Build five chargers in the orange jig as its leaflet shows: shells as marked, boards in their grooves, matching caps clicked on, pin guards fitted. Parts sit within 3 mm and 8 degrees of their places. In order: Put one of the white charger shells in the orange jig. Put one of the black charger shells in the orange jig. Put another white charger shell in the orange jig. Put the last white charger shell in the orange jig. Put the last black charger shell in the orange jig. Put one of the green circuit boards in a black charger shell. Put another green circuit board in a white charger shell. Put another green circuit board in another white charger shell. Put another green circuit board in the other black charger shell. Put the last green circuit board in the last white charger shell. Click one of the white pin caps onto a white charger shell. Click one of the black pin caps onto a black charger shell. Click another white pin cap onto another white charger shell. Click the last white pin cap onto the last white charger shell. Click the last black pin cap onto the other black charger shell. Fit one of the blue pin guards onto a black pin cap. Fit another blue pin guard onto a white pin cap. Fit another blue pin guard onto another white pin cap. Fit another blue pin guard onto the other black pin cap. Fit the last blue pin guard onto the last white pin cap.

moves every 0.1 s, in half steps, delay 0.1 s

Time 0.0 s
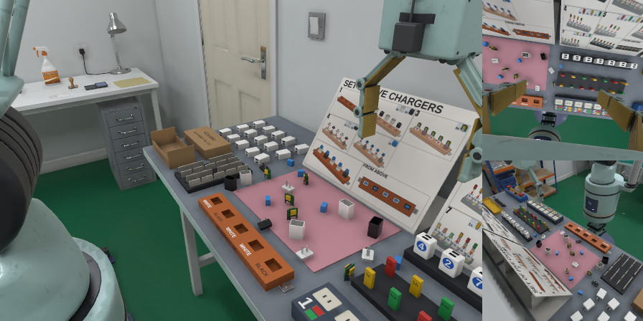C527 R565567378500600500547500412176e493394351

hold
B500502499
B500506498
B500513495
B500520493
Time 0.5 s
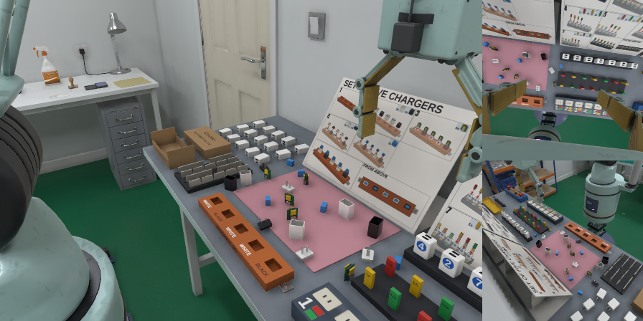C527 R565567379500600500547500412176e492394351

B500526490
B499532488
B499538485
B499544483
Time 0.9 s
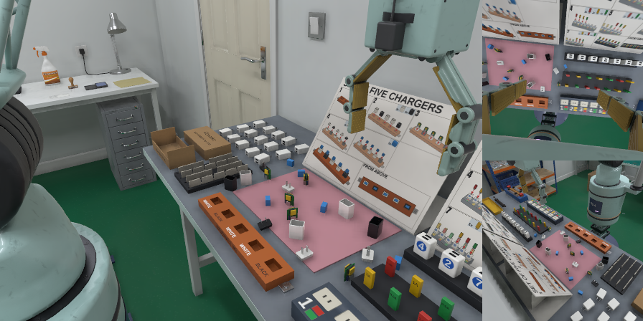C527 R561567384500600500544500410176e488394358

B498549481
B497553480
B496557478
B494561477
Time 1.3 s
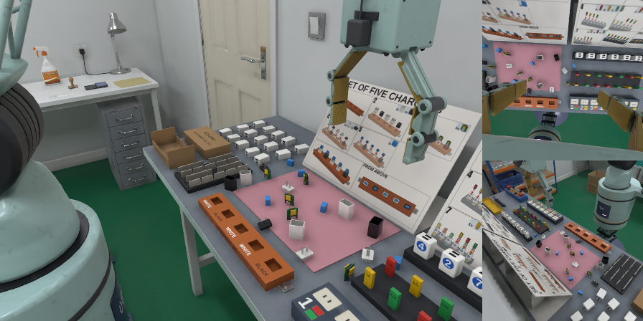C527 R553567395500600500539500408176e480394372

B493564476
B492567475
B490569473
B489570473
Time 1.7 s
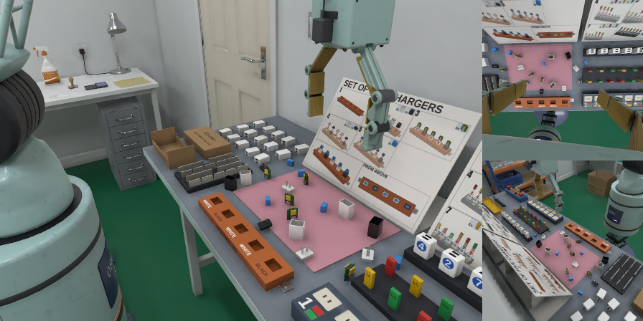C527 R542567409500600500532500405176e468394391

B487570473
B485570473
B485570473
B484568474
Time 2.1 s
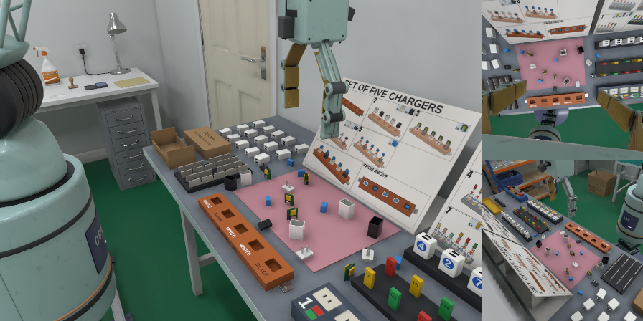C527 R530567423500600500524500403176e455394412

B482565474
B482563475
B482560476
B481556478
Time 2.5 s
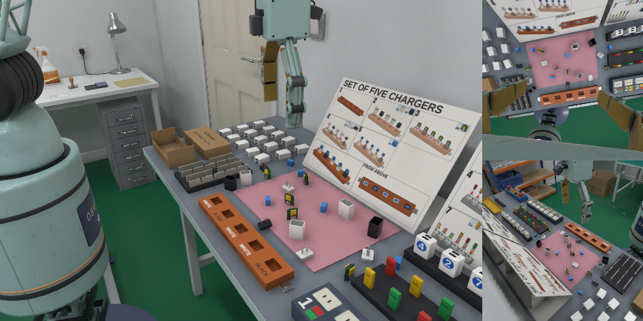C527 R517567437500600500517500401176e441394432

B482551479
B483547481
B484542483
B485537485
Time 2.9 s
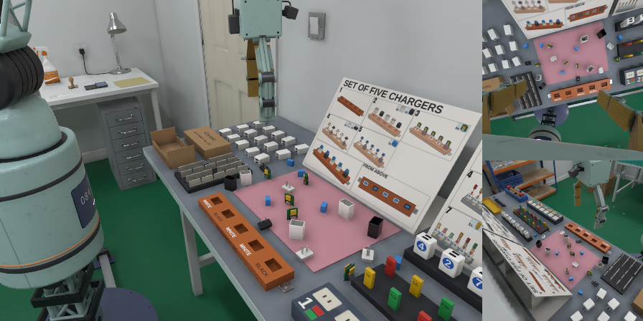C527 R506567448500600500511500401176e430394448

B487531487
B489526489
B491520491
B494514494
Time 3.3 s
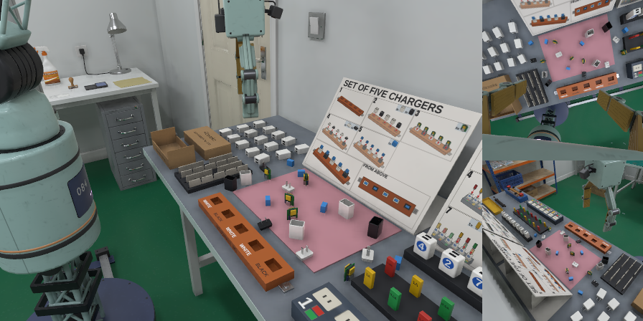C527 R499567454500600500507500400176e423394458

B497508497
hold
hold
hold
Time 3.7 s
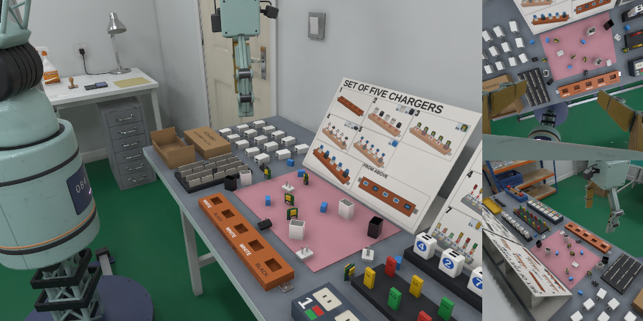C527 R498567456500600500506500400176e421394461

hold
hold
R498520530500498500460
R497540561500496500460
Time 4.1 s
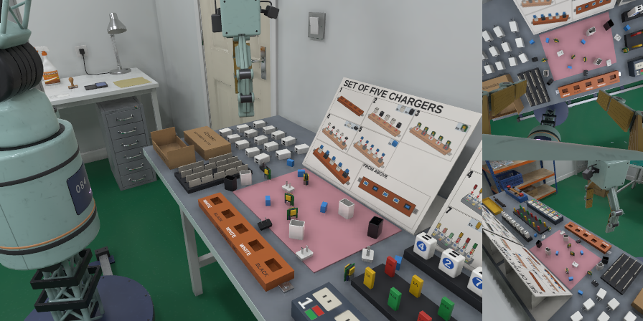C527 R498568456500600500506500400176e421394461

R498556580500494500460
R494562579500492500460
R495576568502492499460
R497588555502494499460
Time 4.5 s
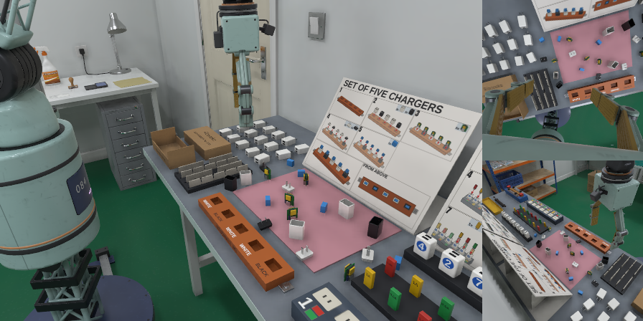C527 R497580472500600499511499401142e429398469

R499598534504494499460
R499602517504494499460
R499604504503492497460
R500602500503492497460
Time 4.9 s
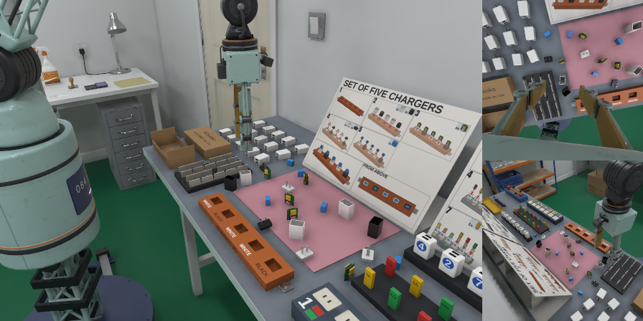C527 R497601479499600499516499401084e445408475

R498590499501494498460
R500572500
R500538500
hold
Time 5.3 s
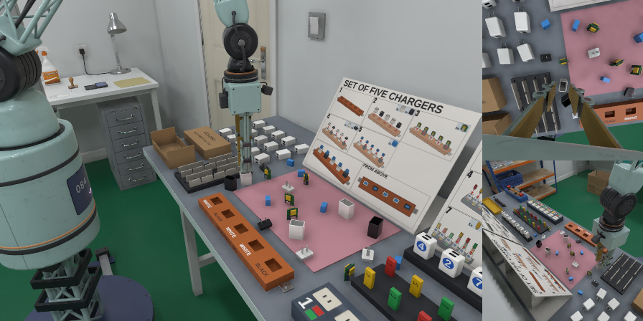C527 R496619479499600500519500402037e461421476

R500498500
R500500500
R500502500
hold
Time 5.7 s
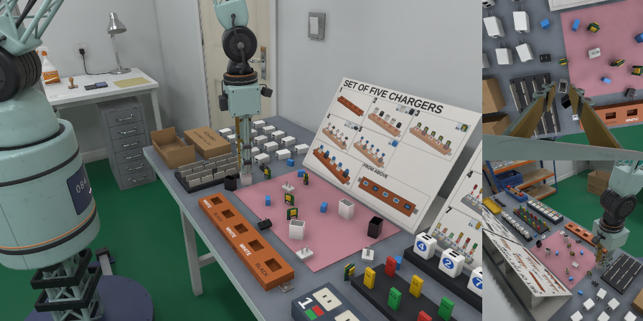C527 R496619479500600500519500402037e462422476

R500500500
hold
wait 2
R499514498
R501528498
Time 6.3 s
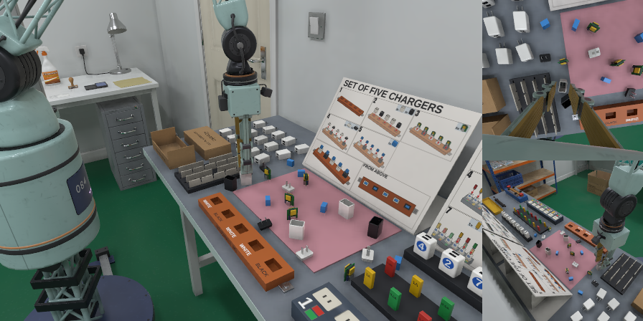C527 R496619478500600500519500402037e462422476

R502532499
R500524500
R500512500
hold
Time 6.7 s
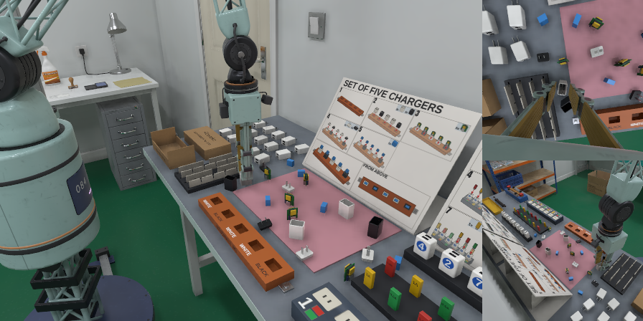C527 R496625478500600500519500402037e467426476

hold
R500500500500500500463
hold
hold
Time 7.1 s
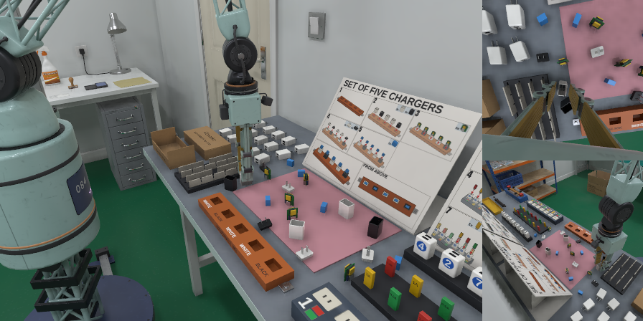C527 R497626478500600500519500402036e467427476

hold
hold
hold
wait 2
R500466500500508500500
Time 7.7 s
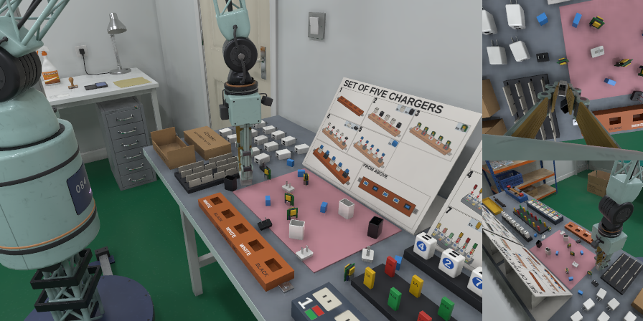C527 R496626478500600500519500402022e467427476

R500430500500520500500
R498406501500530500500
R500406500500534500500
R497404497501536502500
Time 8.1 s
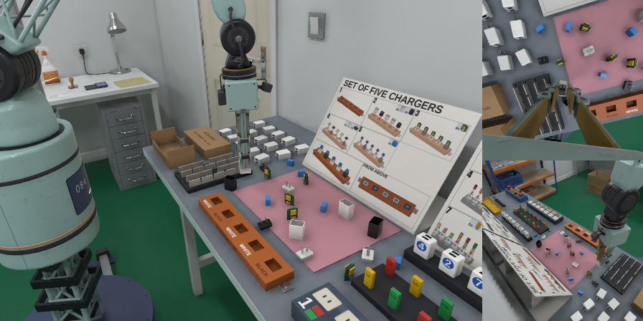C527 R497613478501600500506500400022e457417475

R493402490501536502500
R483414471501536504500
R470426453501538504500
R458448435501538502500
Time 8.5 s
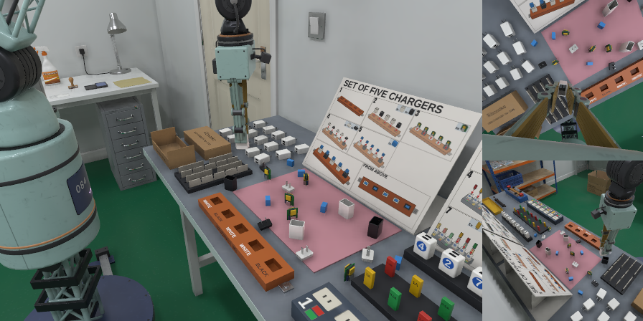C527 R495593476501600500479500402022e439404472

R449466425499538502500
R445484418497538503500
R445496418497536505500
R452526427497536503500
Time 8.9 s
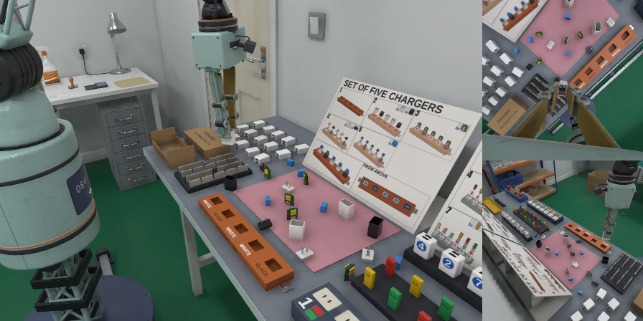C527 R485584460501600501453502412022e427397462

R460556441497538503500
R475580465497538503500
R487594485497536503500
R497600497496536501500
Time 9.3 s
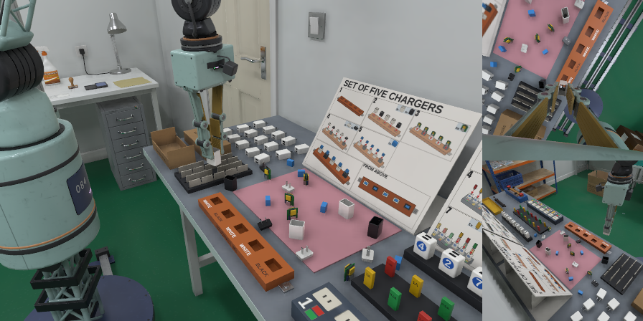C527 R477594448500600502430501428022e433400453

R499600498496536499500
R498584501498530499500
R498566501499522498500
R498534501
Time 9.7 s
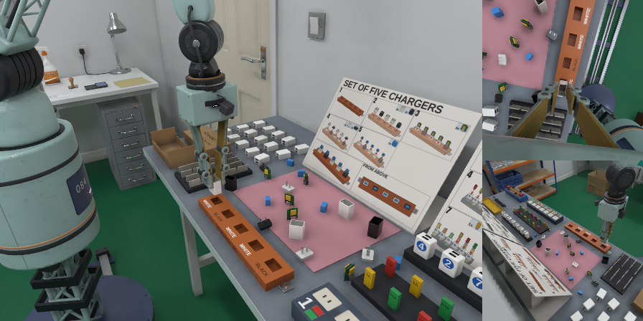C527 R477615447499600500415499448022e453415451

R500512500
hold
hold
R500502500500502500500
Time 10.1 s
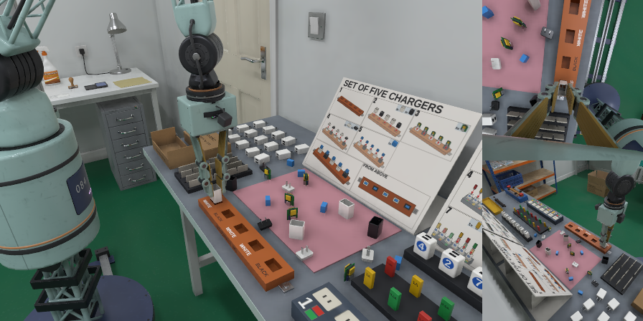C527 R477619447500600500412500452022e457418451

R500504500
R500508500
R500510500
R500508500
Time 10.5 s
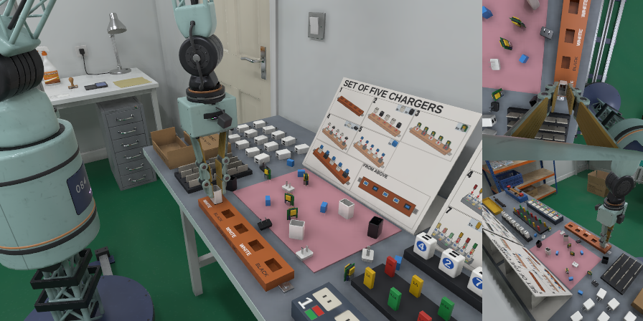C527 R477620447500600500412500452022e458419450

hold
hold
hold
R500510500
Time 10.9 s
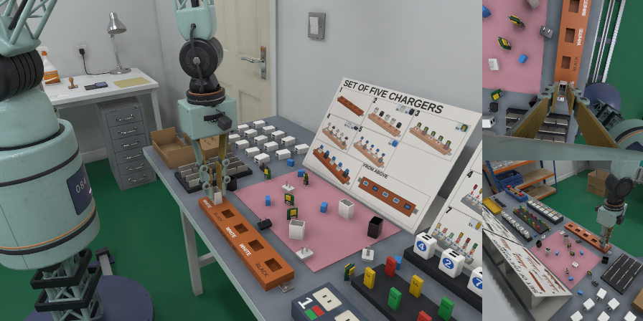C527 R477621447500600500412500452022e459420450

R500518500
R500516500
hold
hold
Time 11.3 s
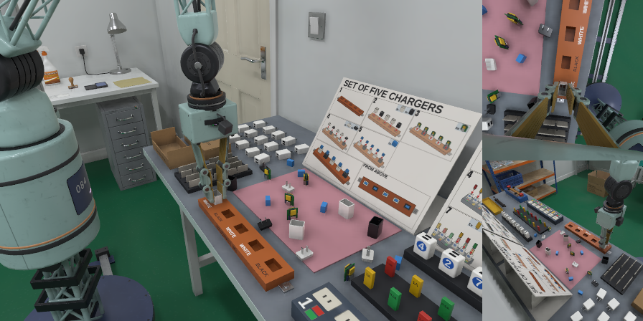C527 R477624447500600500412500453022e461422450

R500502500500500500511
hold
hold
R500500500
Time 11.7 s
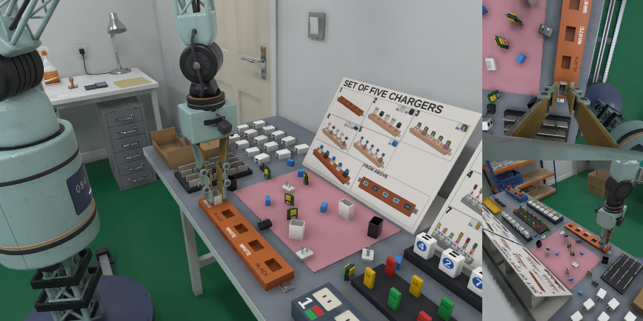C527 R477624448500600500412500453028e461422450

hold
hold
hold
R504462505500488500500
R507428517500476500504
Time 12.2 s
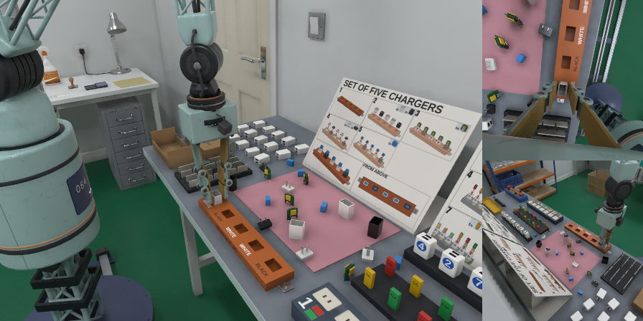C527 R477624448500600500412500453033e461422450

R515424544500468500500
R529452571501464502500
R536490589501460502500
R534518590500460500500
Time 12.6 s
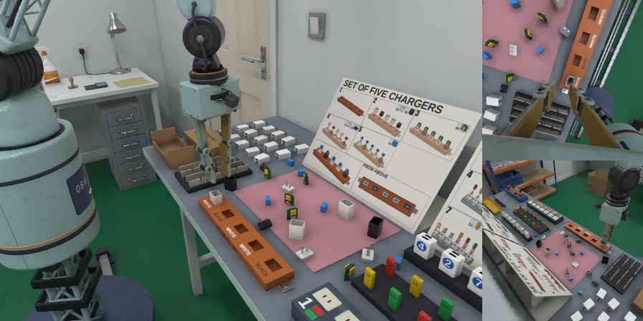C527 R480610456500600500424500435037e450412459

R528548567502466499500
R516554541502476499500
R506538519504486499500
hold
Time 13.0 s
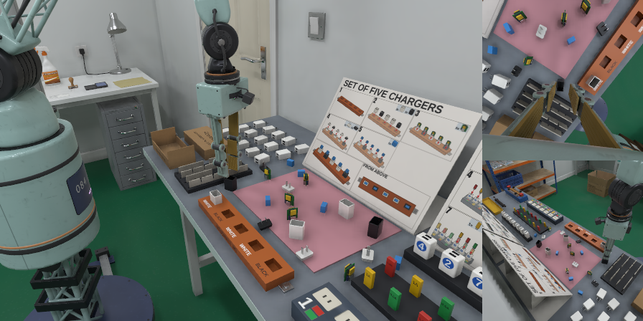C527 R485618470500600498443498418037e458418470

hold
hold
R500502500
hold
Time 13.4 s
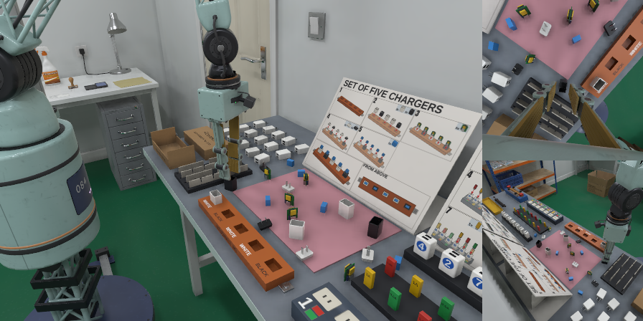C527 R485619471500600500444500417037e460419470

R500508500
R500522500
R499530498
R499528498
